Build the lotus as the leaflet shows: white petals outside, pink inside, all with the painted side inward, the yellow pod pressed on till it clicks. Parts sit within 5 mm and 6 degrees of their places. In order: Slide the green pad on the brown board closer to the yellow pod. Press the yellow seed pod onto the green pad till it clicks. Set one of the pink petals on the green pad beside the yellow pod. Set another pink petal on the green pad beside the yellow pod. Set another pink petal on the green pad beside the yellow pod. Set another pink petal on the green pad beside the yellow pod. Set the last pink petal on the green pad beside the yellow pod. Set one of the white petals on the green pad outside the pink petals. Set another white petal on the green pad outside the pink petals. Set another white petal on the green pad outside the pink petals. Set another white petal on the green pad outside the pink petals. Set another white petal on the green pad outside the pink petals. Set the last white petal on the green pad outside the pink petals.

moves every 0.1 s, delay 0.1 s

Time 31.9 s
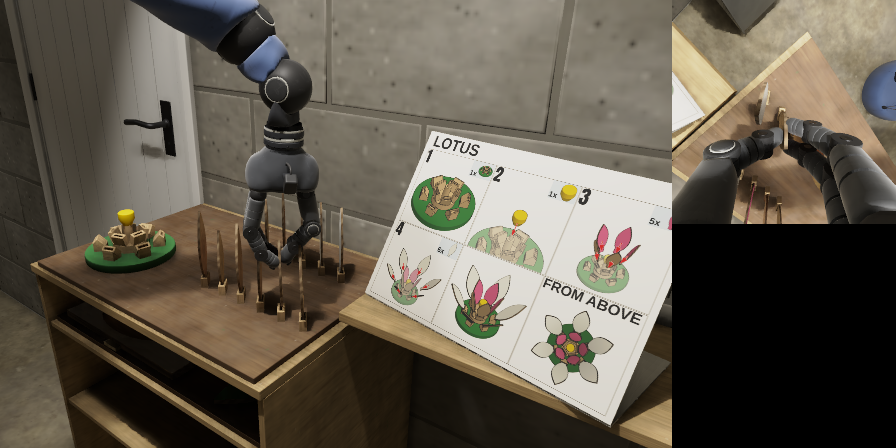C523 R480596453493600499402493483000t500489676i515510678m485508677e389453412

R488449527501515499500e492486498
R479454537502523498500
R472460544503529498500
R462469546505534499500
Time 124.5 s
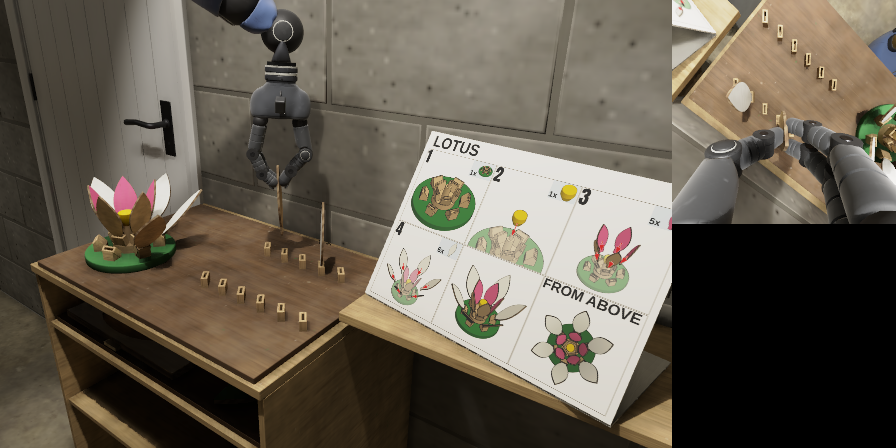C523 R475581503496599491400496499000t500490676i515510677m485510677e377445461

R479498467511512496500e494476460
R477502467512514496500e493478461
R473505467513515497500e492481464
R469507466514517498500e492484463
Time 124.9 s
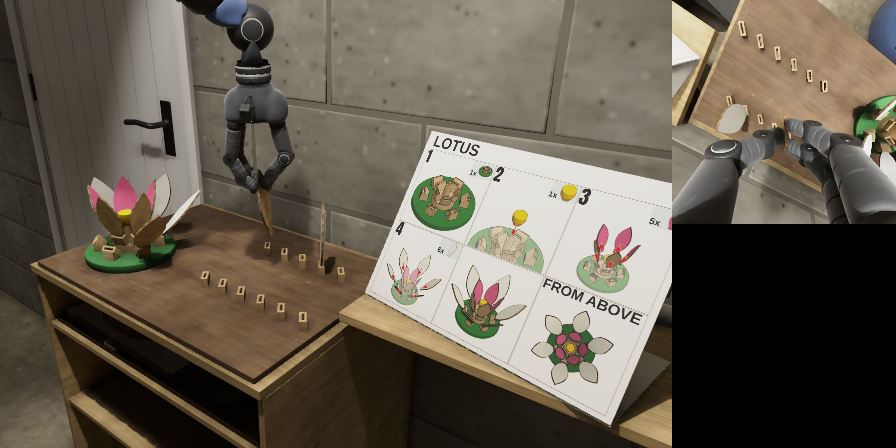C523 R467581491502600506401501516000t500490676i515510677m485510677e372431444

R464508465516520500500e492485464
R459509466517522502500e492487471
R452510466518525505500e492489482
R448509469519527507500e494493484
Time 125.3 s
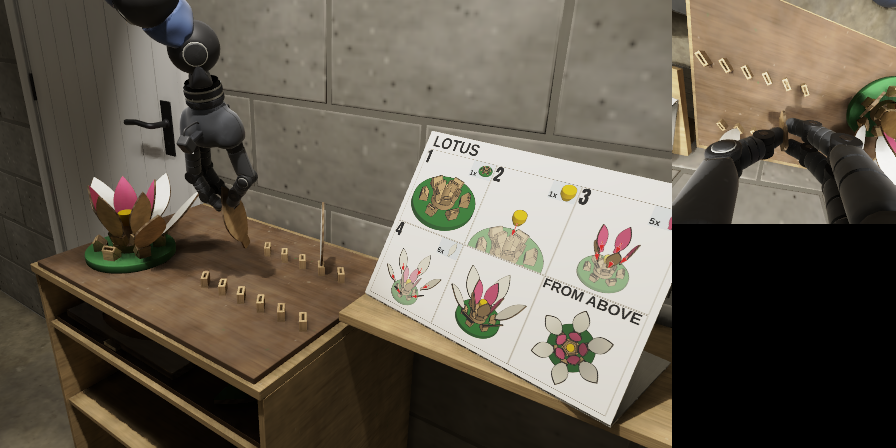C523 R453584477508596526410496543000t500490676i515510677m485510677e366421430

R446507473519527509500e498496466
R447506478518526511500e502501448
R450504483517523513500e502505445
R451503488515522514500e502507449
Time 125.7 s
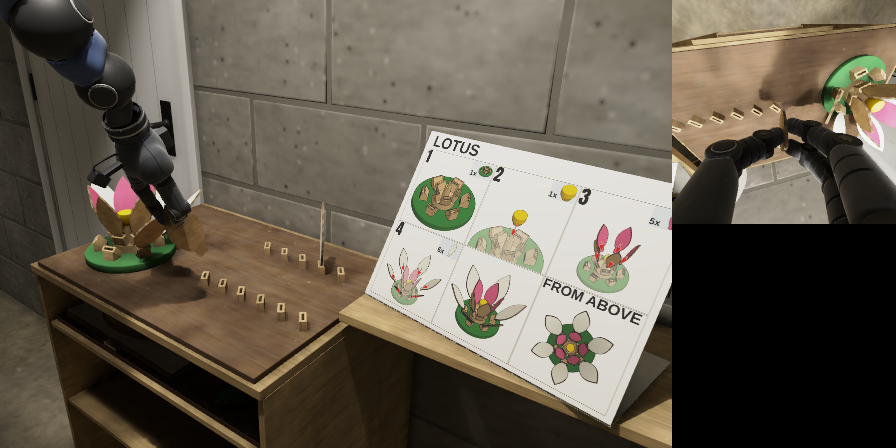C523 R431588467513588546435472570000t500490676i515510677m485510677e362416416

R447501493515523517500e501506466
R442500498515524520500e505504500
R439500504515523522500e510505532
R441500510514522523500e516510550
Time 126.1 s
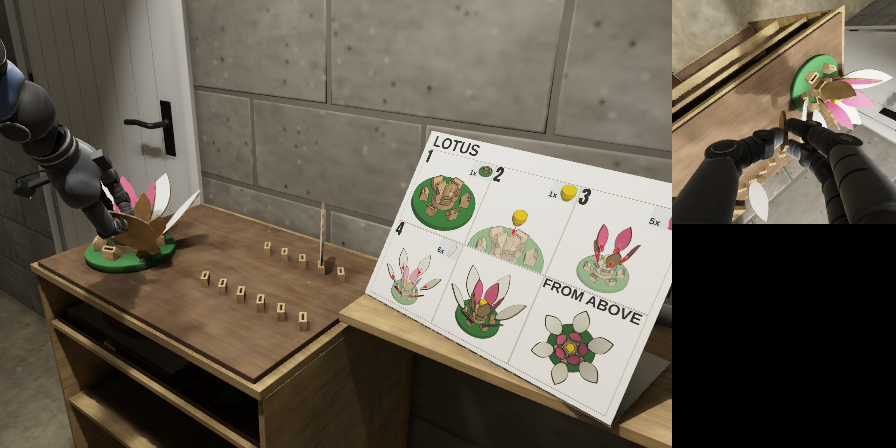C523 R409588464512578561471444577000t500490676i515510677m485510677e360417403

R448502515512520522500e519516547
R460504518509515518500e518518524
R475509519506509513500e519519507
R487511516504505508500e518520502
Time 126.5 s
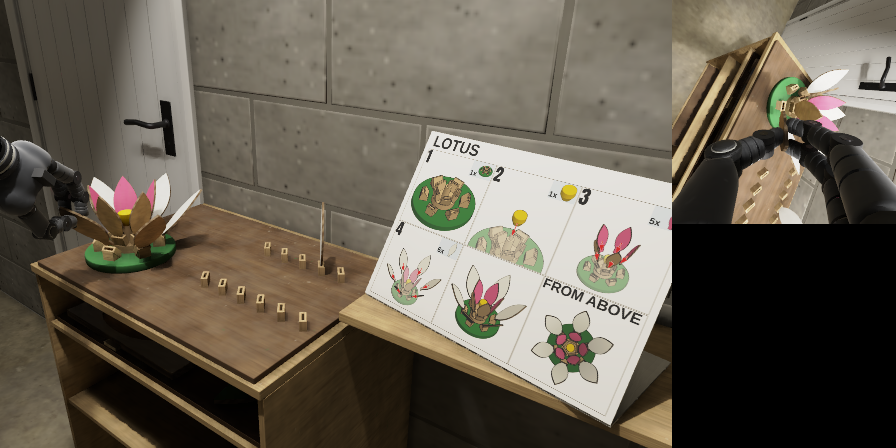C523 R387589471509570571516429568000t500490676i515510677m485510677e367421420

R495510512
R499507508
hold
hold
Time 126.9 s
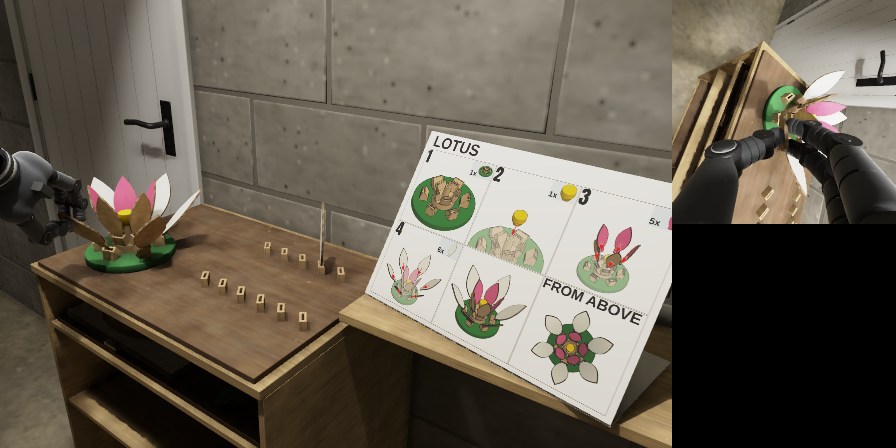C523 R385593476508569572521428566000t500490676i515510677m485510677e370425420

hold
R499499499
hold
R499500500
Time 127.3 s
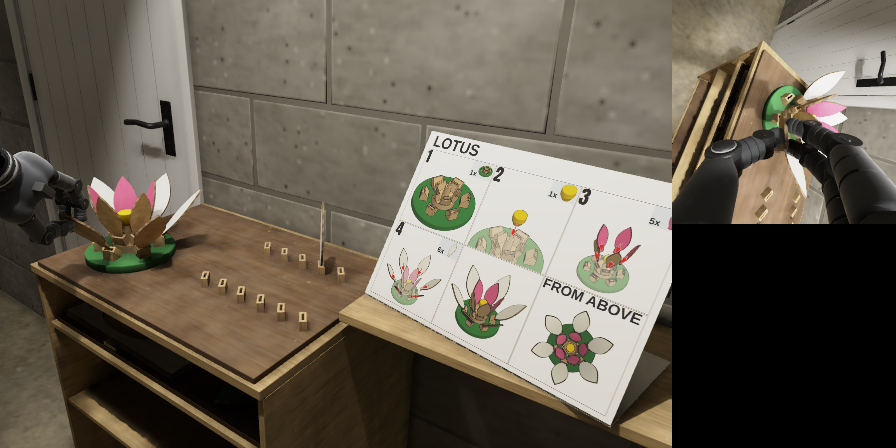C523 R385593476508569572521428566000t500490676i515510677m485510677e370425421

R499500500
R499500500
hold
hold
hold
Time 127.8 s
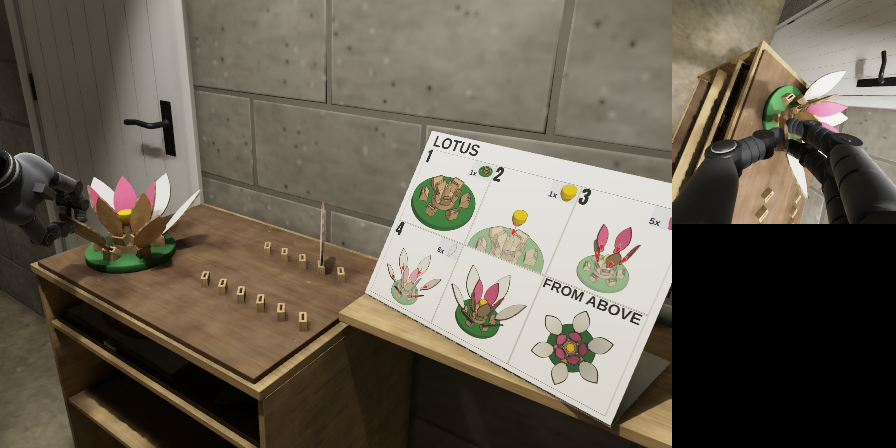C523 R385594476508569572521428566000t500490676i515510677m485510677e370425421

R499499500
R499500501
R499501502
R500502503
R500503503
R500503503
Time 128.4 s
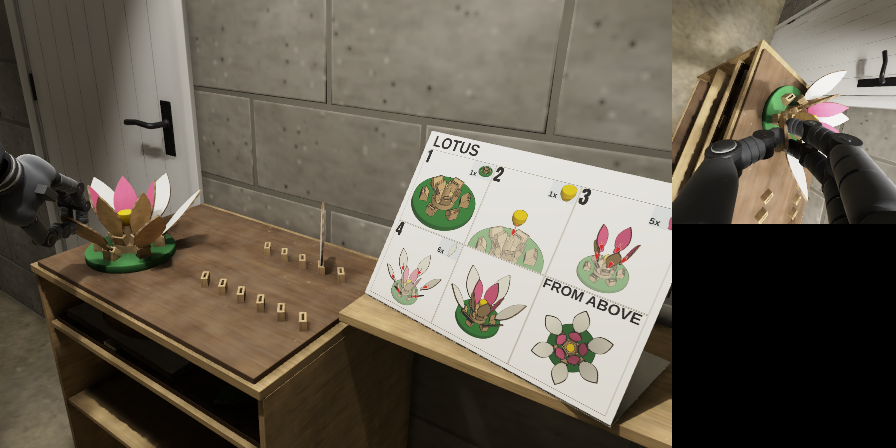C523 R385595477508569572521428566000t500490676i515510677m485510677e371426421

R500502503
R500502503
R500503503
R500503503
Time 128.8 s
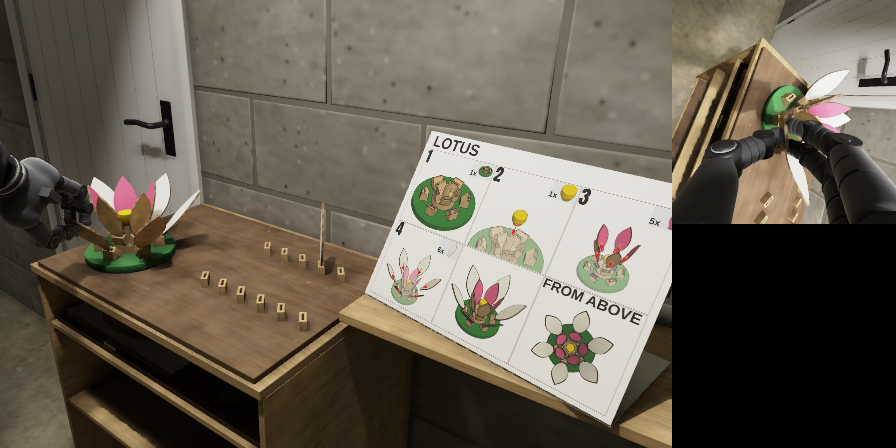C523 R386597478508569572521428566000t500490676i515510677m485510677e372428422

R500502503
R500502503
R500502502
R499500501
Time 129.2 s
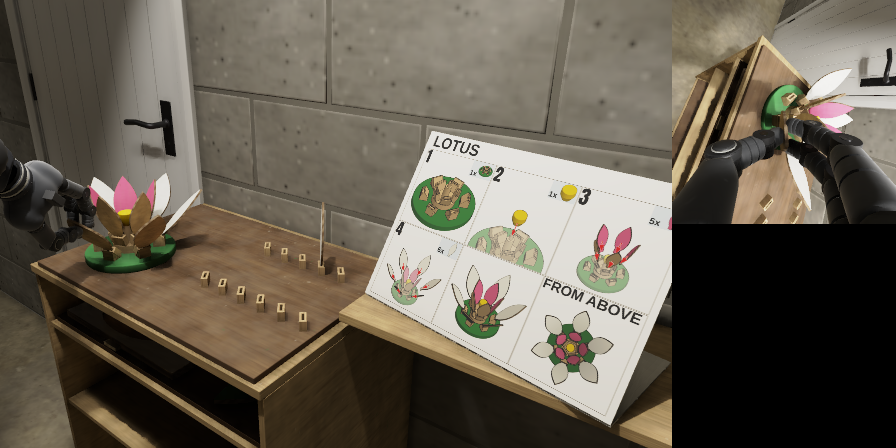C523 R386598480508569572521428566000t500490676i515510677m485510677e374429422

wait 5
R499498500
hold
hold
R499499499t500521489i500483492m500483492
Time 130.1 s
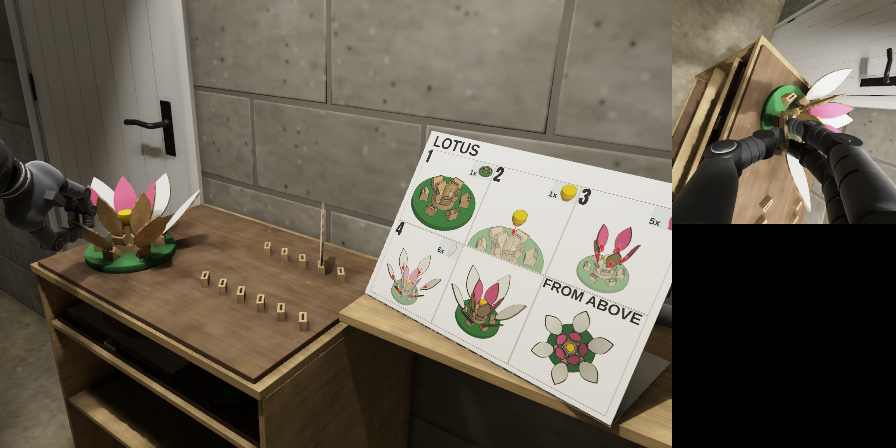C523 R386598480508569572521428566000t500490676i515510677m485510677e374429422

R499499498t500510496i500492497m500492497
Rt500499500i500501500m500501500
R498499499t500498500i500502500m500502500
Rt500497500i500503500m500503500
Rt500497500i500503500m500503500
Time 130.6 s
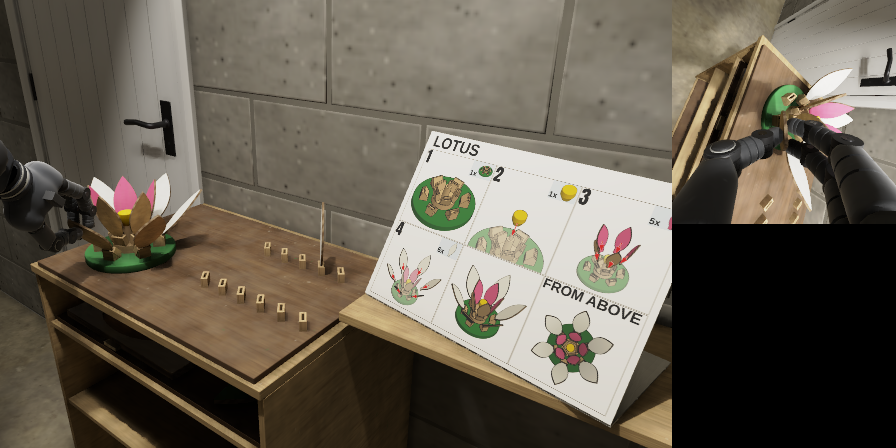C523 R386598480508569572521428566002t500487677i515512678m485512678e374430422

Rt500494500i500505500m500505500
R499497498501500500500i500503500
R499492491501499500500i500502500
R499487485
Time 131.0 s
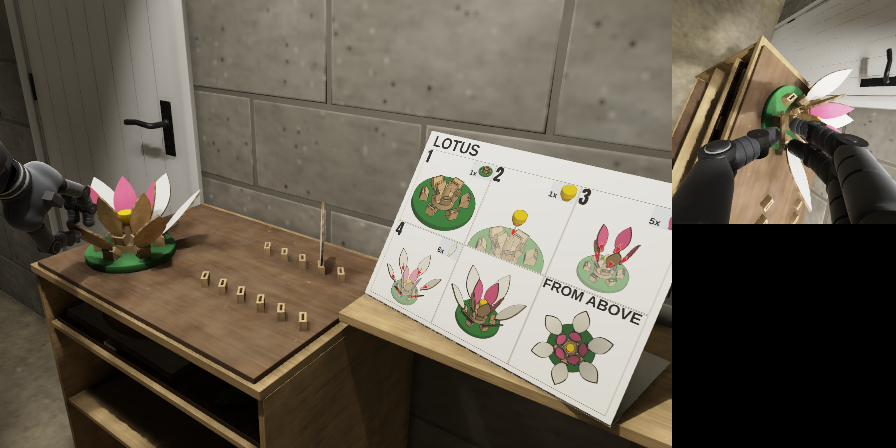C523 R386598479508568573521428566012t500482677i515516678m485516678e374430422

R498483481
R500482482500499499500i500501500
R509485487499496498500
R522489493498491495500
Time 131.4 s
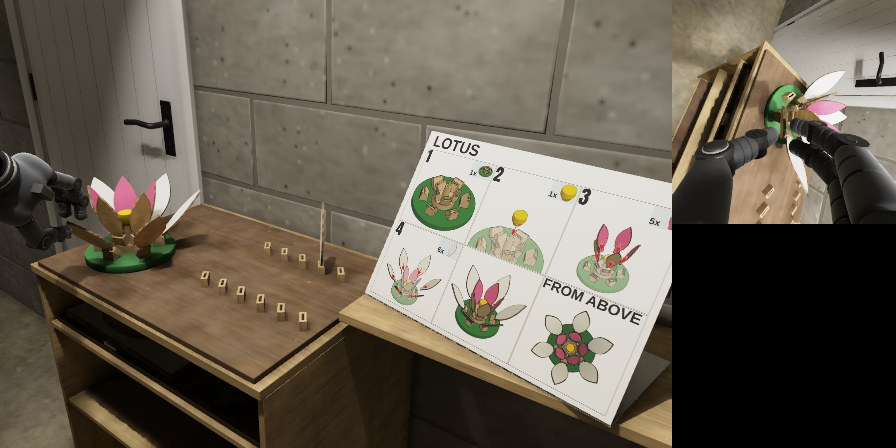C523 R386592473507568573520427566013t500481677i515517678m485517678e369424418

R538491497497485491500e501501509
R551491498497480488500e505506512
R559491500497477486500e509511512
R562491501498476485500e513515510
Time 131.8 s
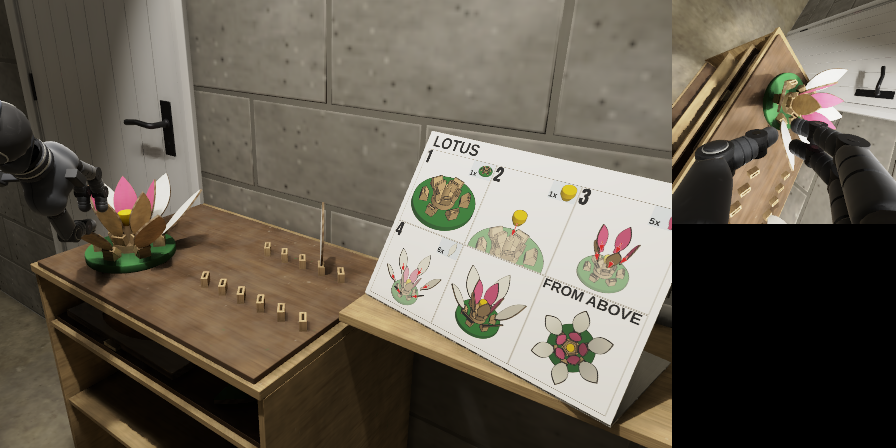C523 R401588470501570571498429570014t500481677i515518678m485517678e368423421

R562490502498476484500e517519510
R563491503498476483500e520523509
R563492505499476483500e522527508
R563493506500476483500e525532507
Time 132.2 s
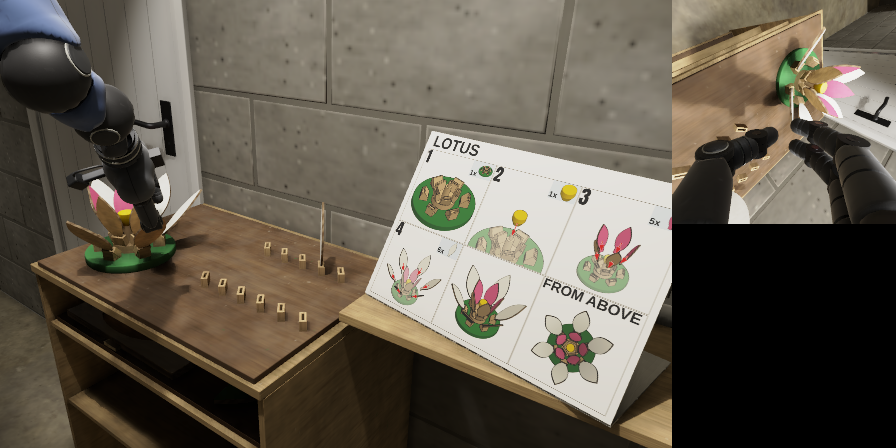C523 R427585471491574567458436564014t500481677i515518678m485517678e373428425

R564494506500476483500e526536506
R563495507500477483500e527540505
R563495509500477482500e528544504
R562496510501477482500e529548502
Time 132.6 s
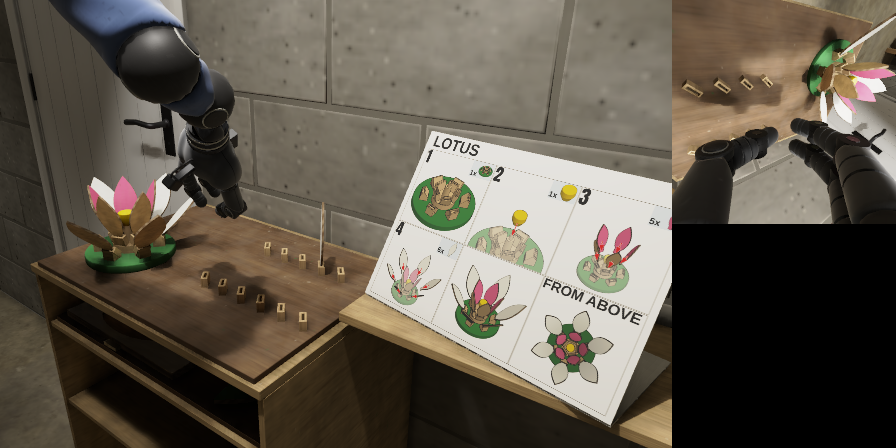C523 R454583474485577562424451543014t500481677i515518678m485517678e382441428

R561497511501477483500e530554500
R560500513500478483500e530560499
R556503515500480483500e529564499
R548505516500483485500
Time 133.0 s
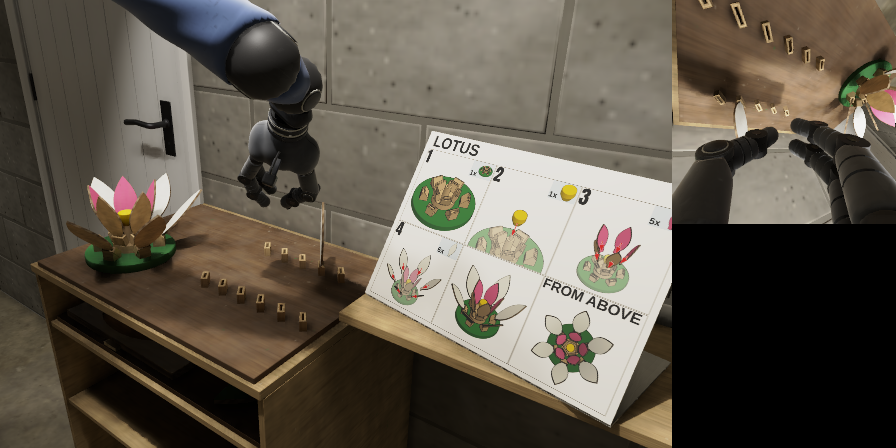C523 R481583478483581557405471512014t500481677i515518678m485517678e393460429

R536506516500487488500
R524508515500491491500
R511511512500495494500
R502510509
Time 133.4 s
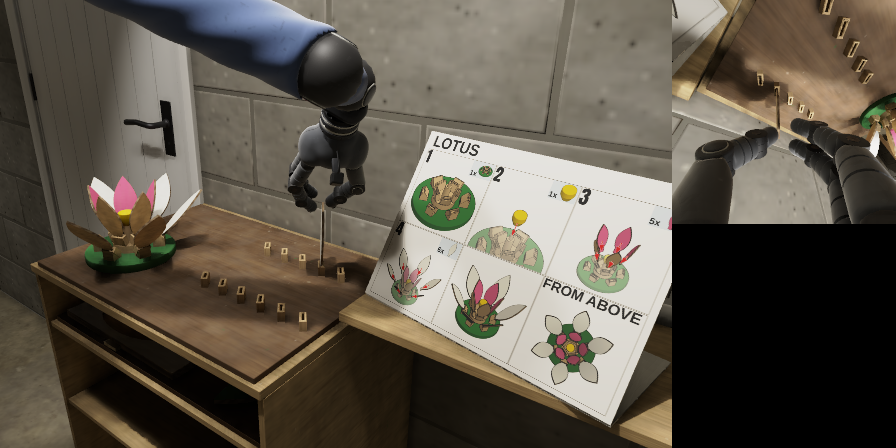C523 R498586484485584552401487491014t500481677i515518678m485517678e400480429

R498506505
hold
hold
R497500499
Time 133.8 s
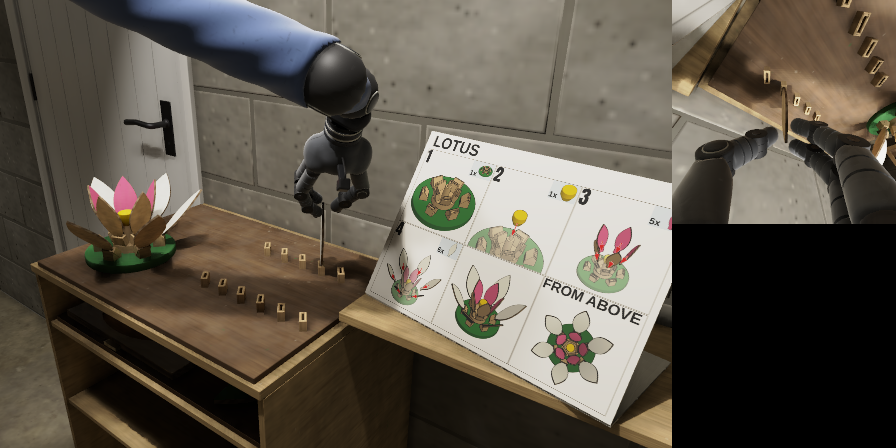C523 R499589487486584552401490490014t500481677i515518678m485517678e401483431

R496504502500500499500
R495510505
R495513508
R495514509t500504500i500497500m500496500
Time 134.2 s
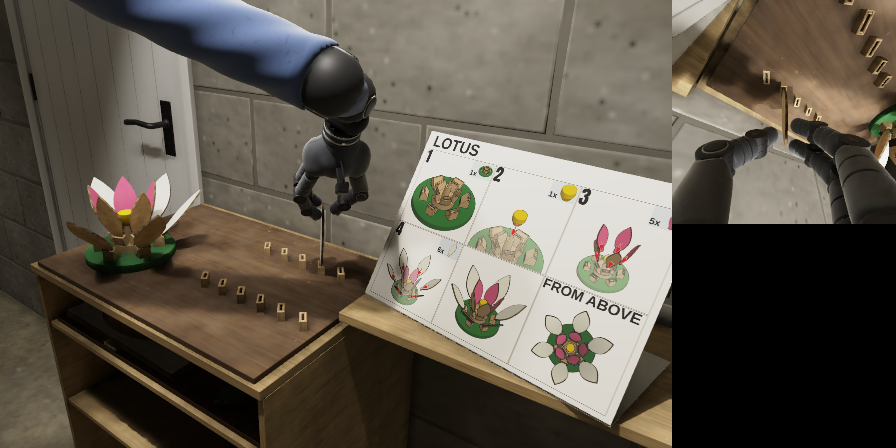C523 R499592488486584552401490490014t500481677i515518678m485517678e401483432

R495512508t500505500i500496500
R496508506t500505500m500496500
R497503502t500505500i500496500m500496500
Rt500505500i500496500m500496500
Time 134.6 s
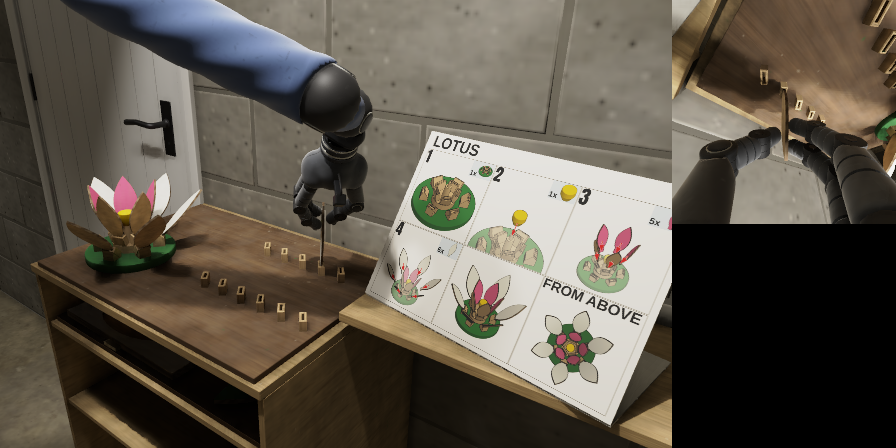C523 R498597491486584552401490490006t500486677i515514678m485514678e401485435

Rt500505500i500496500m500499500
Rt500504498i500497499m500497499
Rt500513493i500490495m500489495
Rt500521488i500483492m500482492
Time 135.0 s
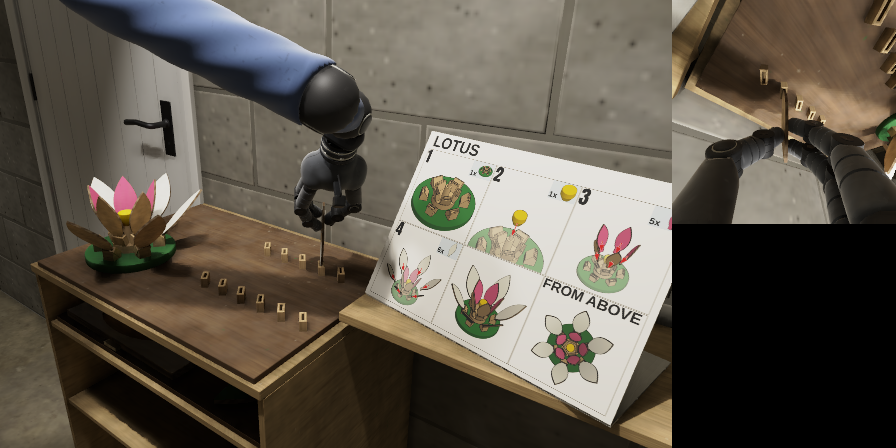C523 R498598491486584552401491490001t500489677i515513678m485512678e401486435

R497496500t500522487i500482491m500481491
R497489500t500522487i500481491m500481491
R498481499t500522488e501506497
R497478499500500499500e501503499
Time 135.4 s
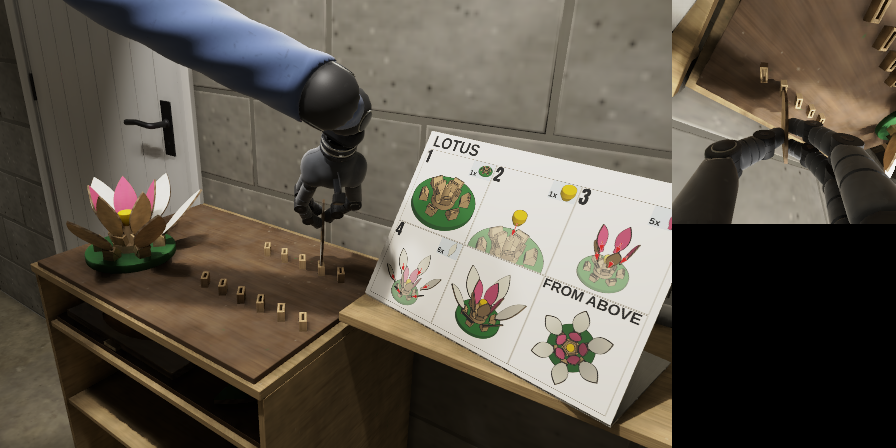C523 R498594492487584552401491490000t500491675i515511677m485511677e401483436

R495480500
R490485502501498497500
R486488503502497495500e492481507
R483488504502497493500e490474509
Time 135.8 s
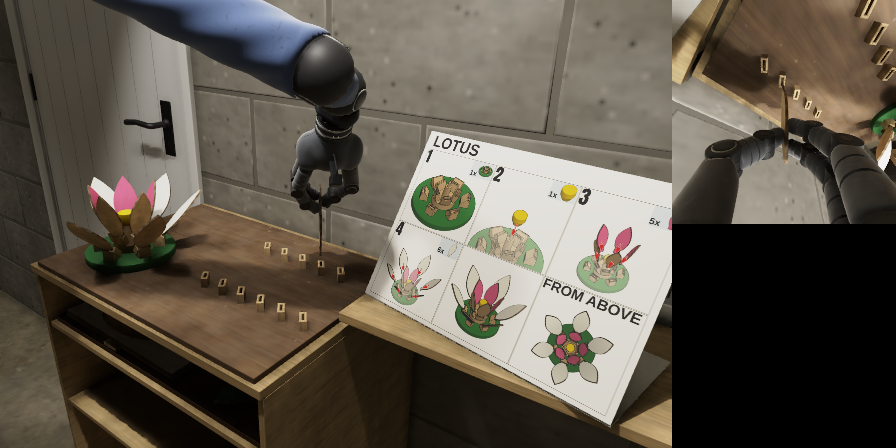C523 R495589493489584553401495487000t500491675i515511677m485511677e397474439

R477486507502495490500e485465511
R470485509502493487500e478456513
R461484512502491483500e471448514
R454483514501489480500e467445512
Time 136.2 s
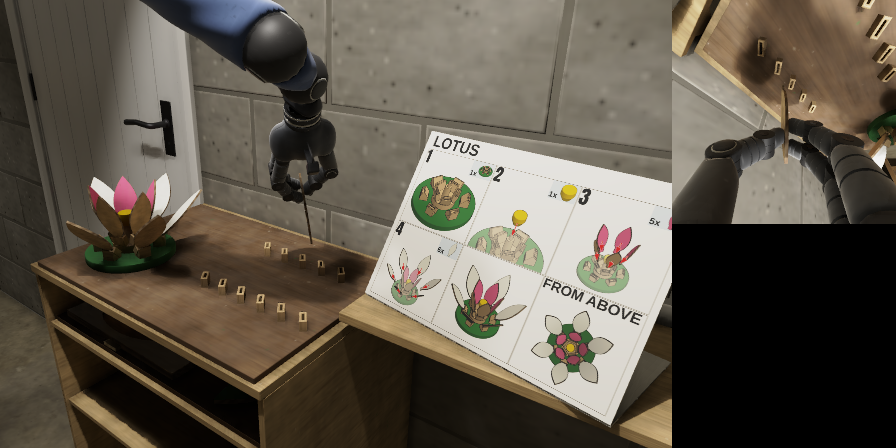C523 R486584496498583555403511480000t500491675i515511677m485511677e390458443

R447484515500487477500e463445506
R442484515498485475500e460447506
R438484515496484473500e455453522
R436484515493483471500
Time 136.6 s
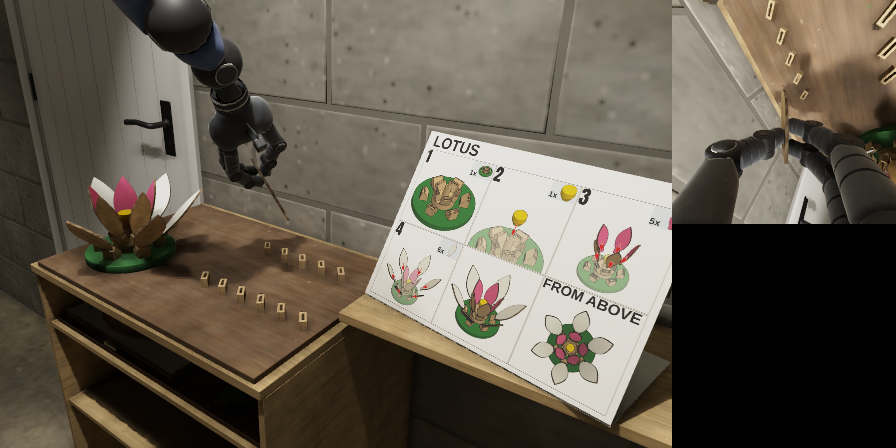C523 R461577503519580556421546460000t500491675i515511677m485511677e367426450

R434486515491482471500
R433487515488481471500e444473551
R444490511489484476500e456479533
R464493505492489485500e482484493
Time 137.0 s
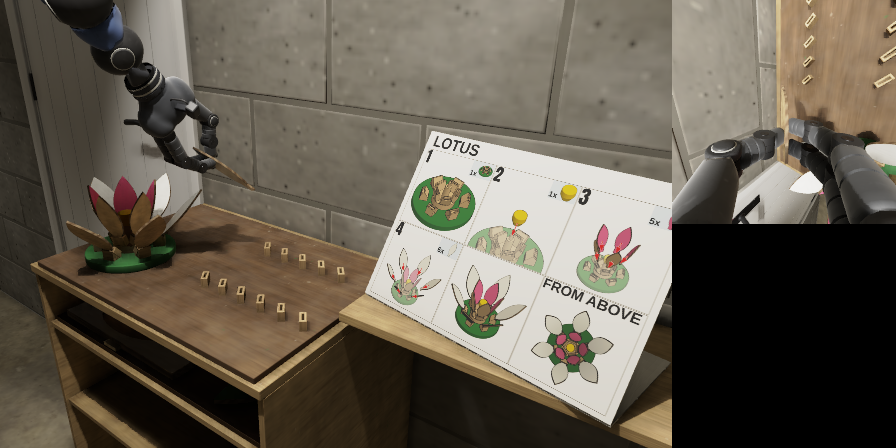C523 R437572509536577552455563437000t500491675i515511677m485511677e348414465

R484496500496494493500e508488456
R490497499497496495500e517492442
R486497500496496495500e517495439
R481495503495496493500e516498443
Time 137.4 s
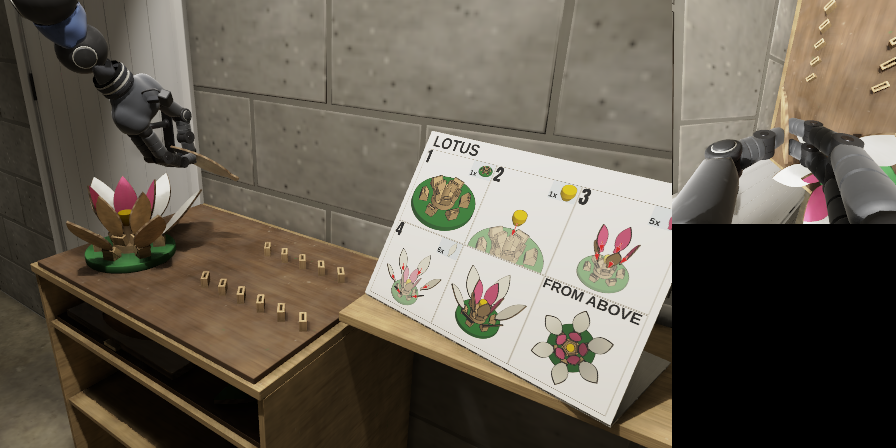C523 R429571510541576550470564429000t500491675i515511677m485511677e346407446

R479494504494495492500e514502452
R480494503494495492500e512504464
R481496502494495493500e510505474
R480497502493495492500e509505481
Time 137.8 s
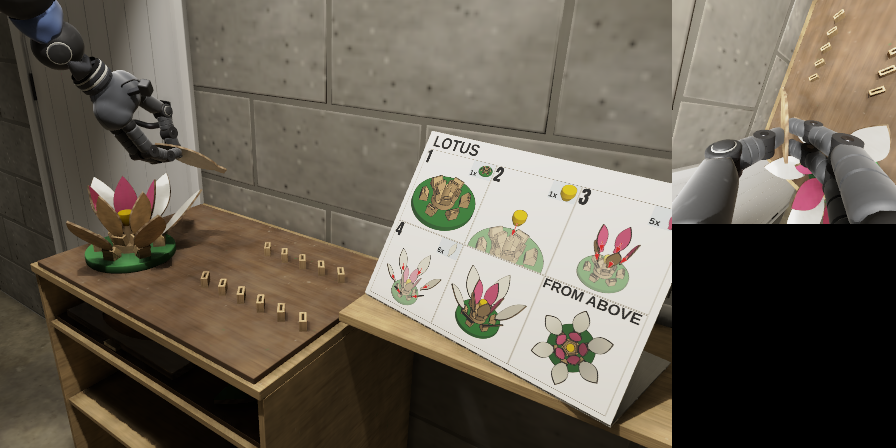C523 R422570511546575548482561423000t500491675i515511677m485511677e348406431

R470496503489492488500e508505484
R457494504484488483500e505503494
R445493505478484479500e499500515
R439494505472481477500e492497541
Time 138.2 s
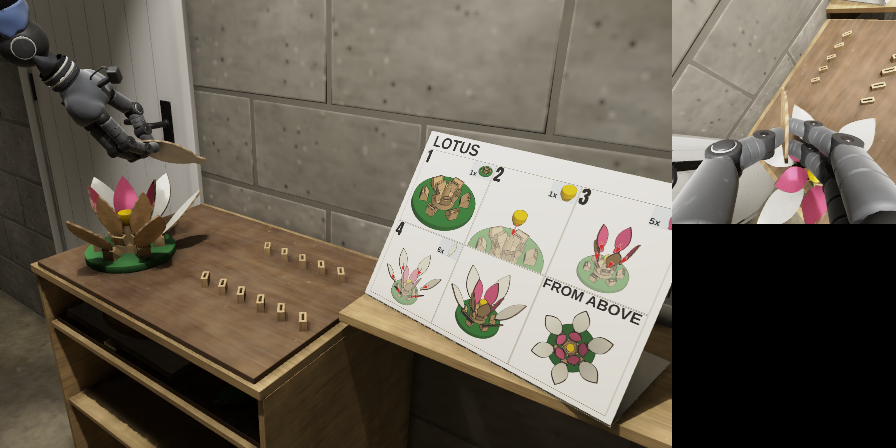C523 R408568513554573542504547412000t500491675i515511677m485511677e350407423

R439496504469481479500e488498559
R443499503468483481500e493505566
R456500501473487485500e501512557
R469501499479490490500e505514543
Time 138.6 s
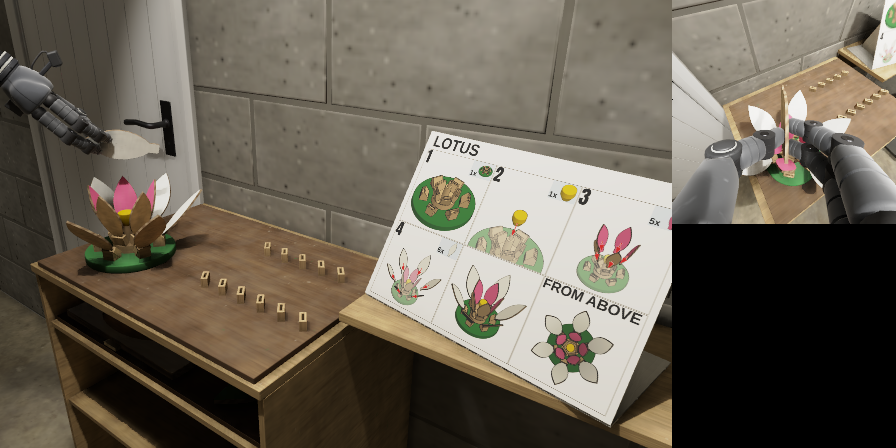C523 R384567514565571527537501407000t500491675i515511677m485511677e345405442

R477500497483493493500e507513534
R478501496485494494500e505513534
R478500498485493494500e483503543
R475502499481492494500e465497553
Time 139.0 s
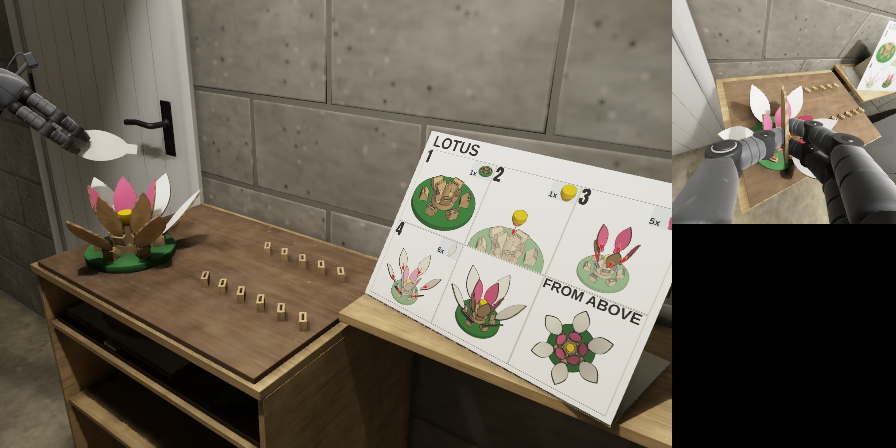C523 R375567513570569518546475415000t500491675i515511677m485511677e346410457

R471502499476491494500e468503553
R470504497473491495500e483513548
R469507492468489496500e498524547
R467512489462487497500e513538551
